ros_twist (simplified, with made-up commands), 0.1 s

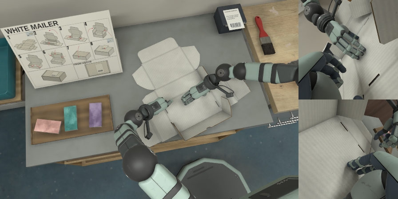R 524 -6 11, 2 4 -100, -3 100 4, 81, tips 14 -14 102, 17 86 105, 5 89 104, -11 90 102. L 540 151 44, 19 -26 -95, -13 95 -29, 31, tips 13 -9 91, 13 -70 91, 5 -37 62, -8 -34 55. Base. Camera 307 310 1006, 29 -12 -95, -40 -92 -1

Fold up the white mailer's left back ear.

right_twist: {linear: {x: 0.000, y: 0.000, z: 0.000}, angular: {x: 0.00, y: 0.00, z: 0.00}}
right_gripper: {position: 0.075}
right_thumb: {thumb_x: 0.000, thumb_y: 0.000, thumb_z: 0.000}
right_index: {index_x: 0.000, index_y: 0.000, index_z: 0.000}
right_middle: {middle_x: 0.000, middle_y: 0.000, middle_z: 0.000}
right_ring: {ring_x: 0.000, ring_y: 0.000, ring_z: 0.000}
left_twist: {linear: {x: 0.117, y: 0.123, z: -0.082}, angular: {x: 0.40, y: -0.26, z: 0.25}}
left_gripper: {position: 0.032}
left_thumb: {thumb_x: 0.000, thumb_y: 0.000, thumb_z: 0.000}
left_index: {index_x: 0.000, index_y: 0.000, index_z: 0.000}
left_middle: {middle_x: 0.000, middle_y: 0.000, middle_z: 0.000}
left_ring: {ring_x: 0.000, ring_y: 0.000, ring_z: 0.000}
cmd_vel: {linear: {x: 0.000, y: 0.000}, angular: {z: 0.00}}
